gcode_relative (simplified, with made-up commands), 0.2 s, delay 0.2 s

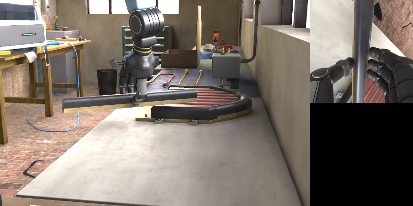R 411 383 119, -32 31 -89, -64 63 45, 28, tips 0 -27 175, 30 24 178, 0 24 178, -30 24 178. Camera 1007 -845 394, -38 90 -22, 92 39 0

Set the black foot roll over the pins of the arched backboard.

G91 G1 X5.4 Y21.0 Z0.3 A0.0 B-0.1 C-8.2 S12.5
M100 (index) 0.0 -1.3 -0.7
M100 (ring) 0.0 -1.2 -0.7
